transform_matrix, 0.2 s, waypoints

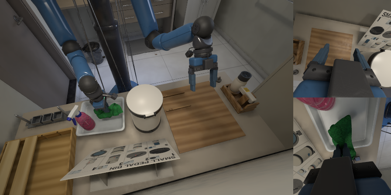R 505 1 913, 0 6 -100, -100 -1 0, 10. L 562 474 1112, 57 6 -82, 11 -99 0, 80. Base. Camera 891 220 1560, -56 2 -83, 10 99 -5
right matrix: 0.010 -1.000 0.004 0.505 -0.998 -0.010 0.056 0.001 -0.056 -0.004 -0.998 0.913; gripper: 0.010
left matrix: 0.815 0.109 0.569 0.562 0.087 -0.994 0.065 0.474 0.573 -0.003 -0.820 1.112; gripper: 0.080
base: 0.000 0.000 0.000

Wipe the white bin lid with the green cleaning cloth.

right matrix: 0.010 -1.000 0.005 0.489 -1.000 -0.010 0.015 -0.007 -0.015 -0.005 -1.000 0.878; gripper: 0.005
left matrix: 0.818 0.110 0.565 0.562 0.090 -0.994 0.063 0.473 0.568 0.000 -0.823 1.112
